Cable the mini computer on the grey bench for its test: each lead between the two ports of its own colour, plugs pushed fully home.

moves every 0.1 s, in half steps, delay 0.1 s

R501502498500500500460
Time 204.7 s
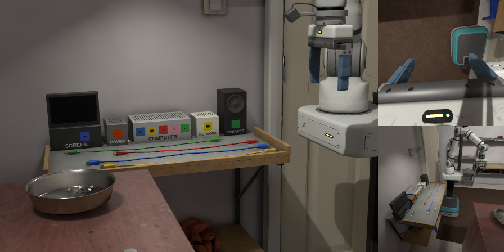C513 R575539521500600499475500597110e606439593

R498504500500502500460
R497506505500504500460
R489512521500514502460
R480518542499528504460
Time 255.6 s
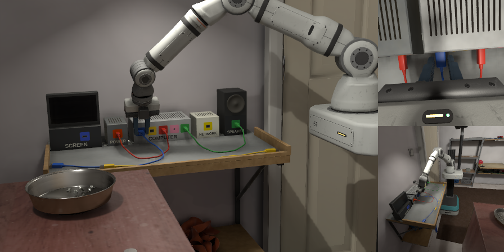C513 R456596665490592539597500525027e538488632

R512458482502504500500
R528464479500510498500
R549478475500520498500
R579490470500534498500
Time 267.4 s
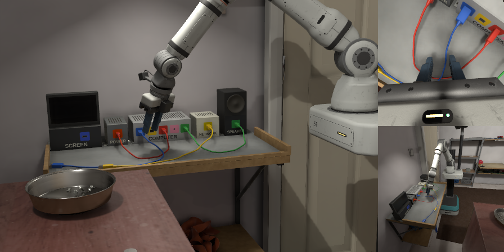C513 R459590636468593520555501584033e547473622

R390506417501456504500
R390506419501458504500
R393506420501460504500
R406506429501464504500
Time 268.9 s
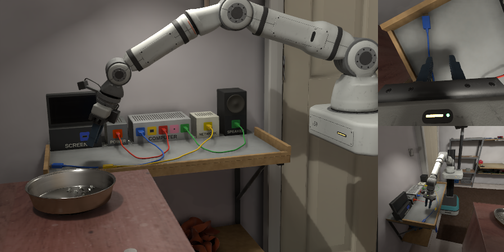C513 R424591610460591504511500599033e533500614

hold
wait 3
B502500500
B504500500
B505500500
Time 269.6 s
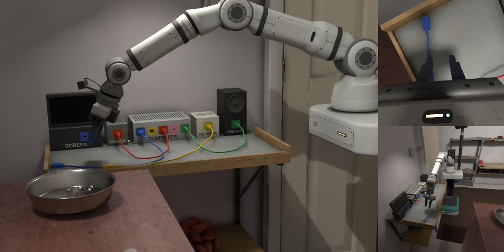C513 R423591610459591504511500599033e532500613

B505500500
B506500500
B507500500
B508500500
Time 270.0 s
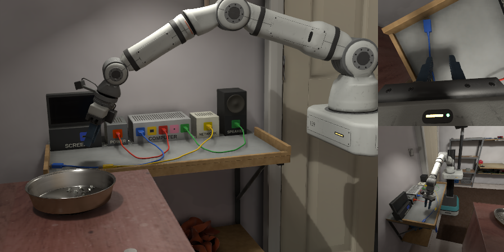C513 R421591610459591504511500599033e530500613

B509500500
B510500500
B510500500
B511500500
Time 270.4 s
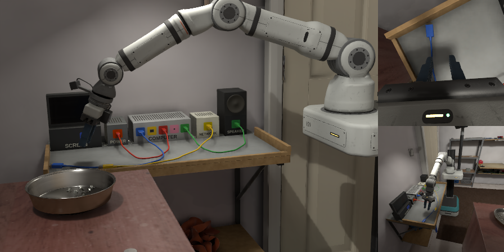C513 R417591609460591504511500599033e526500612

B511500500
B511500500
B511500500
B511500501
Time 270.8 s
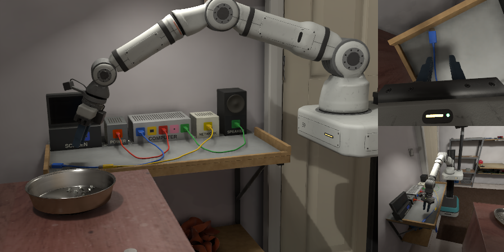C513 R413591608460591504511500599033e521500611

B511500501
B511500501
B510500501
B510500501
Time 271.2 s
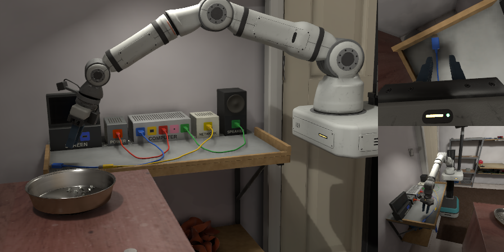C513 R408591607460591504511500599033e517500610

B509500501
B508500501
B507500501
B507500501
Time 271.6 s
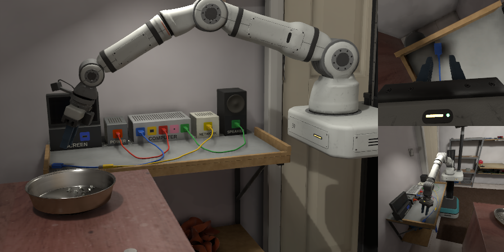C513 R405591606460591504511500599033e514500609

B506500501
B504500501
B503500501
hold
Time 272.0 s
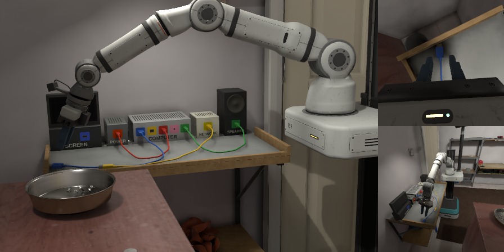C513 R403591605460591504511500599033e512500608

hold
hold
hold
hold
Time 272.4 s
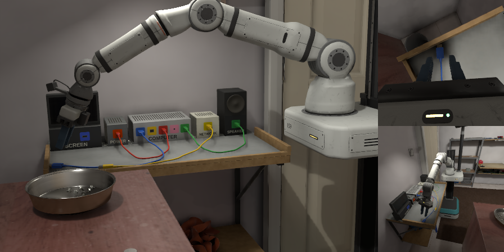C513 R403591605460591504511500599033e512500608

B500500500
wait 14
R497512497
R491524496
R487540497
R487548497
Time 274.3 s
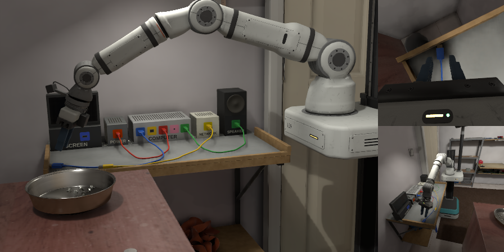C513 R401594605460591504511500599033e510505608

R491550496
R495546497
R500536498
R500526498
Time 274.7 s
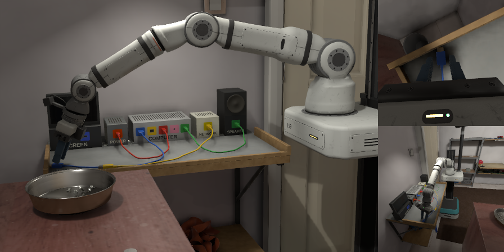C513 R399603605460591504511500599033e508513608

R501516498
R501510498
hold
hold
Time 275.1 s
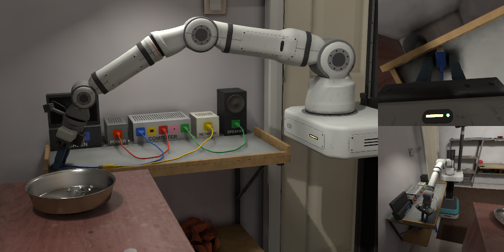C513 R399606605459591504511500599033e508514608

R502504500500500500468
hold
hold
R501504498
hold
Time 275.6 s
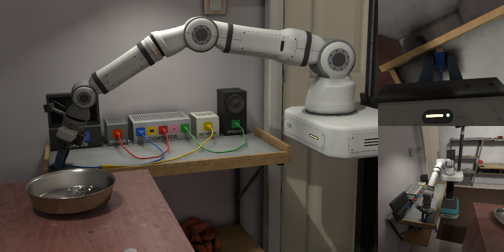C513 R399606605459591504511500599020e508514608

hold
R501500498
R501494498
R502476500500502500500
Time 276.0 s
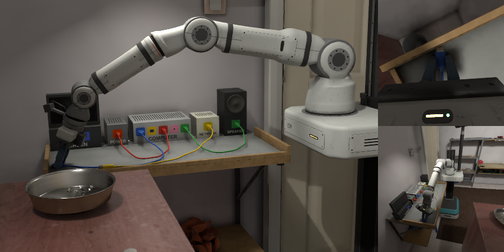C513 R399606605460591504511500599019e508514608

R502456501500504500500
R504448509500510500500
R509456520500520500500
R515470533502536500500
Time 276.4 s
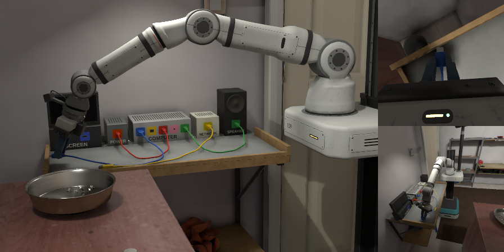C513 R400596607460591507518500598019e509507608

R522484546502548500500
R525494556502556500500
R526498561500562500500
R527498563500564500500
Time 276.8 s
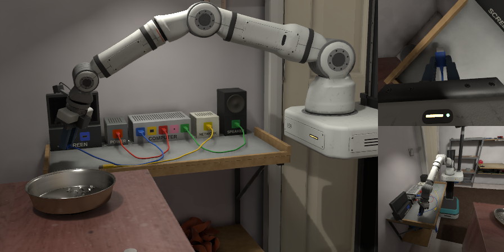C513 R404594618466591522554500584019e510504610

R527496563500564500500
R526496561501564498500
R526498561501562498500
R525500558500556500500
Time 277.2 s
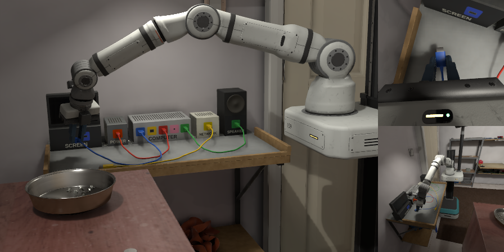C513 R410593632480592535586499552019e509507613

R521502550500548502500
R514510540500536500500
R508522531502522500500
R504522522500512500500
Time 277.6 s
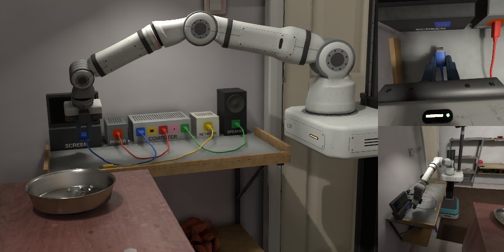C513 R412595641489592539596500527019e508512617

R501516512500504500500
R501508506
hold
hold
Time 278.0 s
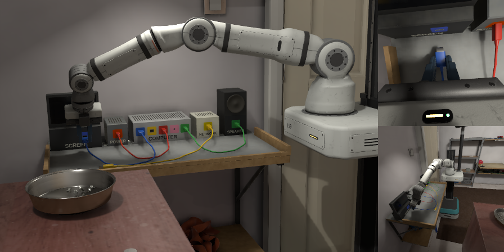C513 R412597643490592539597500525019e507514618

hold
R501502498
R499502504
R499502519500502502500
R497502530
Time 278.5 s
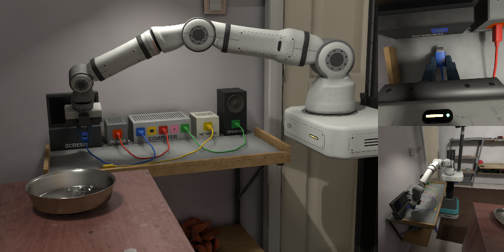C513 R412597645490592539597500525019e507515618

R496502532
R496502526
R497502519
R498500517502500500500
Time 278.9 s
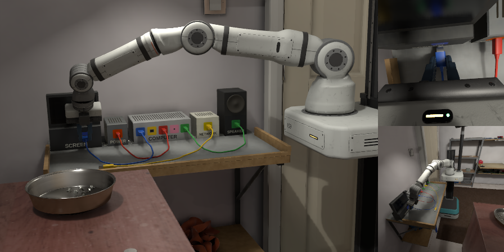C513 R410597651490592539597501524019e506517622

R499500519
R498502523502500501500
R495502530505500503500
R494502533
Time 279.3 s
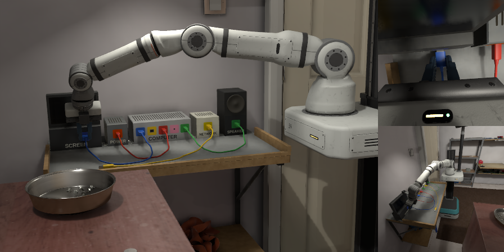C513 R410597652490592539597500524019e506519623

hold
R499502519
R501502506502500501500
R502502500
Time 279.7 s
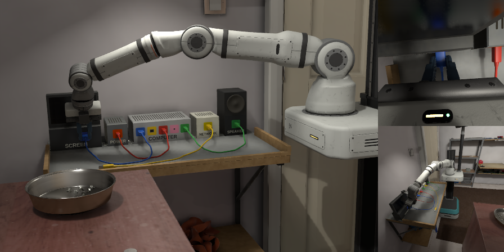C513 R410597653490592539597500524019e506520623

hold
hold
R503502497500502500510
R503502497500502500508
hold
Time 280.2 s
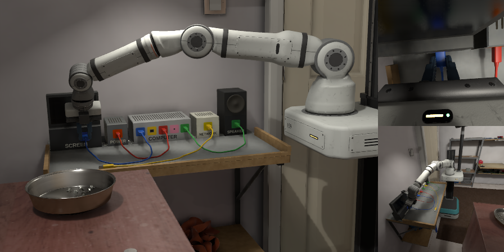C513 R410597653490592539597500524019e506520623

hold
R503496497
R503490495
R506476490500498500500
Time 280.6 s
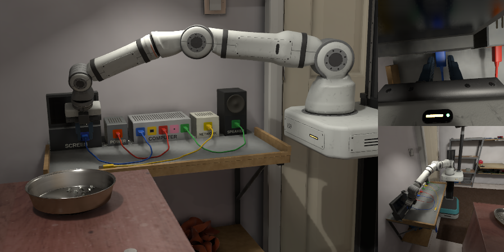C513 R410597653491591539597500523027e506519623

R506460484
R511456477500492502500
R514468467500484500500
R522484457498470499500
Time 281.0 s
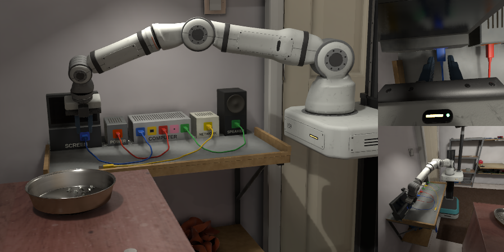C513 R411589650488591539596501528027e508508621

R529496445498458499500
R537500435498446499500
R541502426498440499500
R542504423495436497500
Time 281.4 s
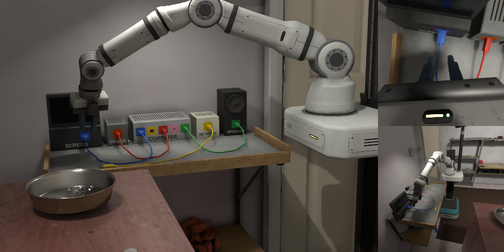C513 R417588638478592532582500557027e515491617

R542504421497436497500
R542502421497436497500
R542504421497436497500
R542504423497436497500
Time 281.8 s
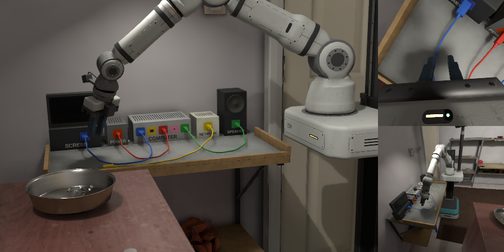C513 R425588622468593517548500588027e522480613

R542504423499436496500
R540502424499436496500
R537504427501440496500
R530508441501450496500
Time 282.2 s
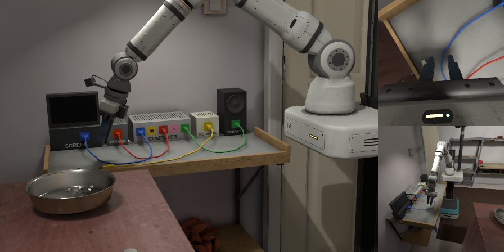C513 R434589607466594501504500600027e526474610

R525516454499462496500
R515528469500476498500
R509546485500488500500
R504550493
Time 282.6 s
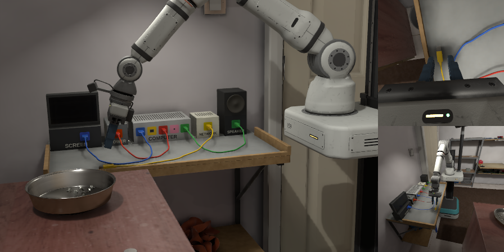C513 R438593598468594493480500598027e525476608

R501536498
R501518498
hold
hold
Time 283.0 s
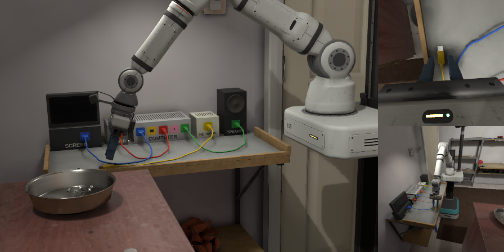C513 R438599598468594493479500598027e523479608

R500502498
hold
R501508498
R501518498501498498500
R500528498
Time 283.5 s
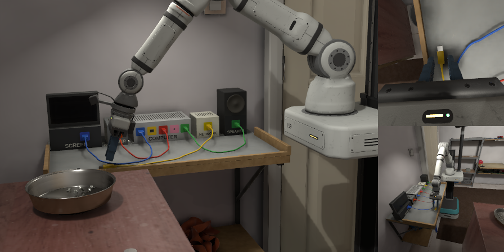C513 R438600598468595493479500598027e522480607

R499534496
R499532496
R501522498
R501512498
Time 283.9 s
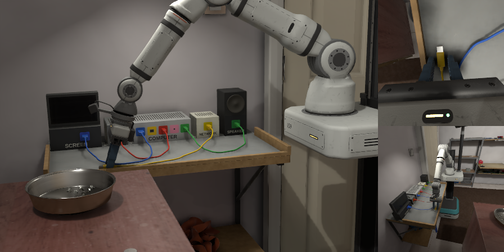C513 R438606598469595493478500598027e520484607

hold
hold
R501504498500500500474
hold
hold
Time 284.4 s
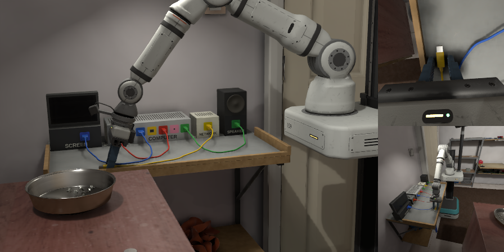C513 R438606598468595493478500598027e520484607

hold
hold
hold
R501502496
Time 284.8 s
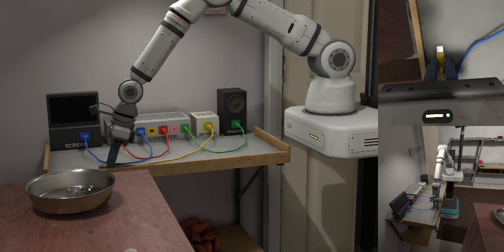C513 R438606598469595493478500598014e520483607

R499500496
R501488498
R502470501500504500500
R508454515500512500500
R518444530500524500500
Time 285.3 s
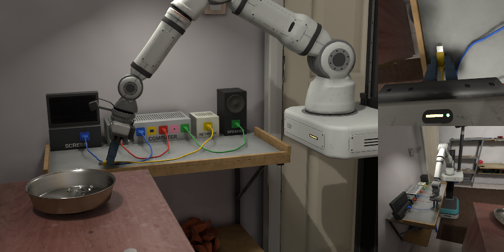C513 R439601600468595494482500598014e522480608

R527442549502538500500
R537448565502552500500
R542462576501562498500
R544480584500566498500
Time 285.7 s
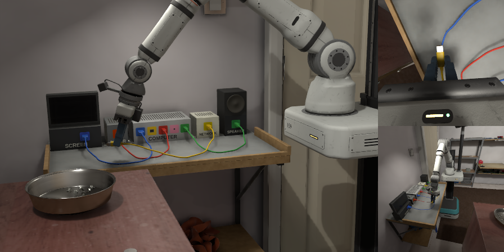C513 R445590613468595505516500599014e530469612

R547492585502568500500
R547498585502568500500
R546498583502568500500
R547498585500568500500
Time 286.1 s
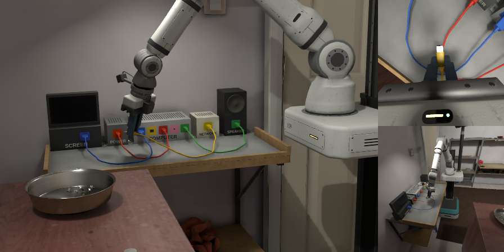C513 R455588631475595519560500580014e533465617

R548500585500566498500
R546500583500566498500
R543504578502562500500
R536510569502552500500
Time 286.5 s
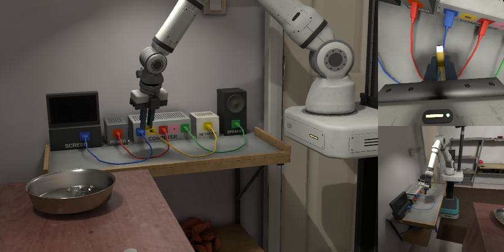C513 R464588649486595528590500544014e535464624

R526524555500540500500
R515540542500526500500
R507546527502512500500
R501534512
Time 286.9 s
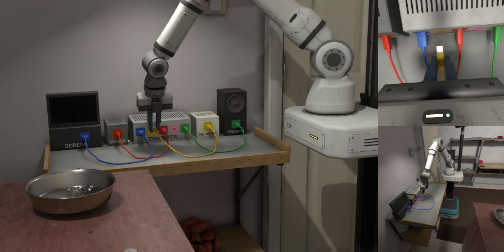C513 R468595659493595530597500525014e531468629

R499520504500500500500
R500508500
hold
hold
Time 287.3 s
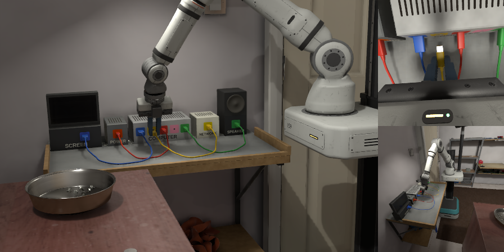C513 R467597659493595530597500525014e530469630

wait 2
R501504504500502502500
R499504513
R498504515502502501500
R498502515
